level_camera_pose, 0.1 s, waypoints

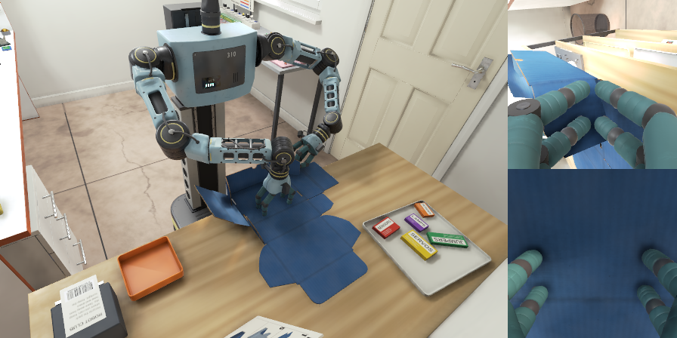R 108 716 645, 0 100 0, 84 0 54, 85, tips 19 -51 131, 19 51 131, -19 51 131, -19 -51 131. L 188 693 833, -68 54 -50, 52 83 20, 4, tips 19 10 131, 19 -10 131, -19 -9 131, -19 10 131. Base. Camera 1513, 4 66 75, 100 -5 0
R527679411500600500584500554085t500500500i500500500m500500500r500500500 L547673458432554450552583520004t500500500i500500500m500500500r500500500 B500500500

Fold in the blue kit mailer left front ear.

R527681411500600500584500554085t500500499r500501500 L545672453433554450552583520003m500499500
